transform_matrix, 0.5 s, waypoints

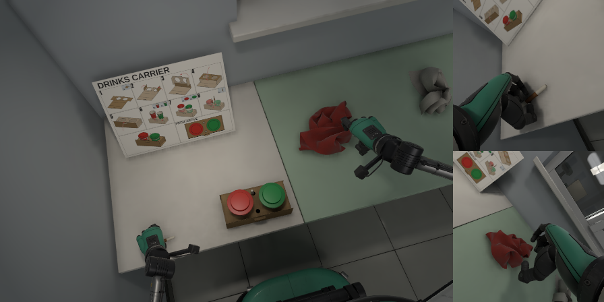R 528 -219 177, 27 -11 -96, 94 25 24, 31, tips 16 15 107, 16 78 108, 6 43 74, -10 40 66, -21 39 60. L 410 445 -2, -1 21 -98, -99 -13 -1, 11, tips 17 -28 106, 17 -65 108, 6 -43 73, -10 -42 63, -21 -39 58. Base. Camera 189 211 1035, 42 -6 -90, -25 -97 -5
right matrix: -0.210 0.938 0.274 0.528 0.963 0.247 -0.106 -0.219 -0.167 0.242 -0.956 0.177; gripper: 0.031; thumb: 0.016 0.015 0.107; index: 0.016 0.078 0.108; middle: 0.006 0.043 0.074; ring: -0.010 0.040 0.066; little: -0.021 0.039 0.060
left matrix: 0.129 -0.992 -0.014 0.410 -0.970 -0.129 0.207 0.445 -0.207 -0.013 -0.978 -0.002; gripper: 0.011; thumb: 0.017 -0.028 0.106; index: 0.017 -0.065 0.108; middle: 0.006 -0.043 0.073; ring: -0.010 -0.042 0.063; little: -0.021 -0.039 0.058
base: 0.000 0.000 0.000

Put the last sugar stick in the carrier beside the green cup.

right gripper: 0.030
left matrix: 0.129 -0.992 -0.013 0.409 -0.978 -0.130 0.163 0.447 -0.164 -0.008 -0.986 0.006; thumb: 0.017 -0.028 0.107; index: 0.018 -0.065 0.108; middle: 0.006 -0.043 0.074; ring: -0.010 -0.041 0.065; little: -0.021 -0.039 0.059
